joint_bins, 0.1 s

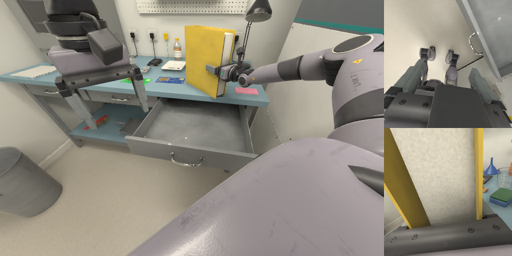R joints -57 118 25 74 -70 -27 6, 650 -543 1028, 100 0 -2, 0 -100 0, 73. L joints 120 -2 -91 71 -61 98 -106, 402 -47 1082, 0 0 -100, 0 -100 0, 94. Torso joints 313. Camera 128 -48 1243, 61 -42 -67, -56 -83 0

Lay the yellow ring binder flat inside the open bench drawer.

132 128 123 126 100 127 150 172 128 128 128 128 128 128 128 255 128
